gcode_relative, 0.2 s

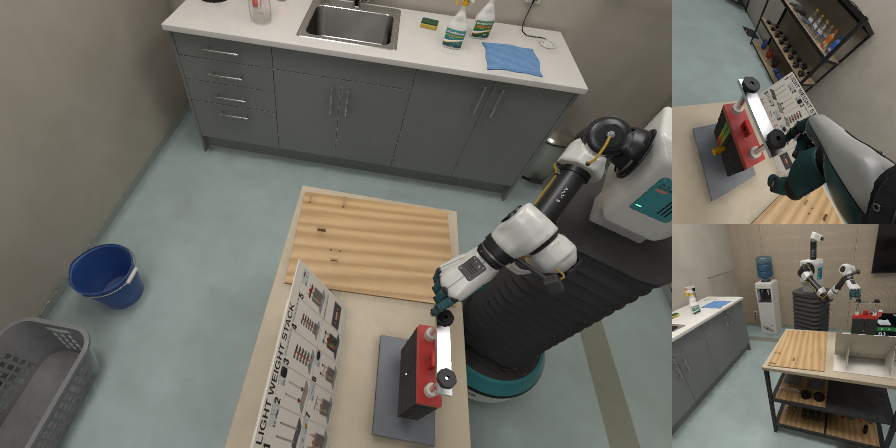R 553 -310 369, 0 0 -100, 88 -47 0, 36, tips 15 14 124, 15 87 125, 7 44 74, -10 40 66, -21 39 59. Base. Camera 971 -377 1048, -53 -29 -80, -56 83 7

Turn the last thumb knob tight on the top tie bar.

G91 G1 X-10.2 Y16.0 Z0.6 A0.0 B-0.2 C2.0 S32.1
M100 (index) -1.4 -2.7 -0.1
M100 (base) -0.5 -0.4 0.0
